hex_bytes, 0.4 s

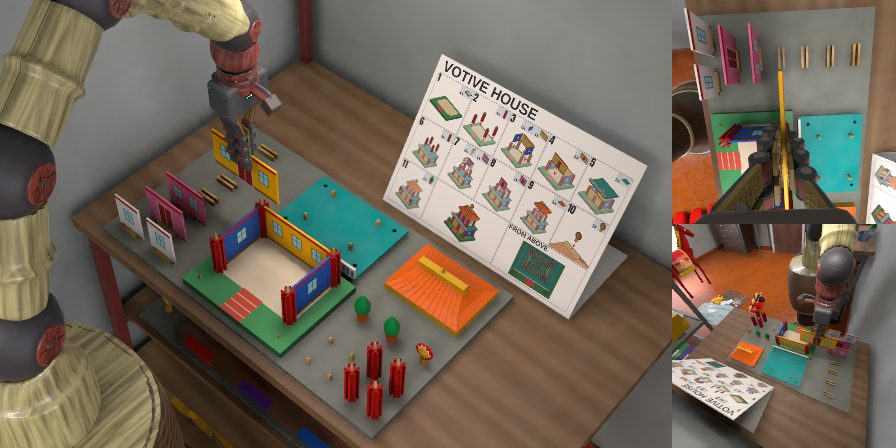R -159 1258 1278, -1 100 0, 67 0 74, 3. Base. Camera 1461, 0 75 66, 100 0 0

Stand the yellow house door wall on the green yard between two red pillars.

4754B86E3800800800FFE800800800
